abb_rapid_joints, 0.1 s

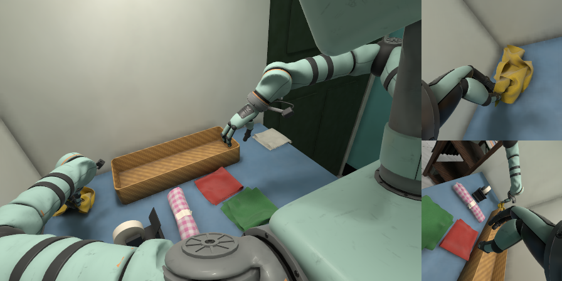R joints 103 60 -80 114 -94 49 152, 469 -15 993, 21 4 -98, 4 100 5, 41, tips 13 13 104, 18 66 105, 3 65 105. L joints 68 75 -68 79 71 -78 112, 615 494 852, 9 1 -100, -57 -82 -6, 0, tips 13 -30 104, 18 -41 105, 4 -37 105. Torso joints 196. Base. Camera -9 262 1370, 77 -31 -56, -42 -90 -8
T_ROB_R: MoveAbsJ [103.3,59.5,-80.5,113.9,-93.8,48.6,152.3], vmax, fine, tool0;
T_ROB_R: g_MoveTo 40.6;
T_ROB_R: Set_thumb [12.8,12.6,104.4];
T_ROB_R: Set_index [17.6,66.1,105.3];
T_ROB_R: Set_middle [3.5,65.5,105.1];
T_ROB_L: MoveAbsJ [67.7,74.5,-67.5,78.9,70.5,-77.5,111.8], vmax, fine, tool0;
T_ROB_L: g_MoveTo 0.0;
T_ROB_L: Set_thumb [13.4,-30.1,104.4];
T_ROB_L: Set_index [18.4,-41.1,105.0];
T_ROB_L: Set_middle [3.6,-37.5,105.3];
Set_torso [196.3];
Set_base [0.0,0.0,0.0];

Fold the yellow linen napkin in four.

T_ROB_R: g_MoveTo 40.7;
T_ROB_R: Set_thumb [13.0,12.7,104.5];
T_ROB_R: Set_index [17.6,66.2,105.3];
T_ROB_R: Set_middle [3.5,65.6,105.1];
T_ROB_L: MoveAbsJ [67.8,74.6,-67.4,78.8,70.8,-77.6,111.5], vmax, fine, tool0;
T_ROB_L: Set_thumb [15.6,-54.6,93.4];
T_ROB_L: Set_index [15.8,-27.0,97.7];
T_ROB_L: Set_middle [4.4,-30.0,100.4];
Set_base [0.0,0.1,0.0];
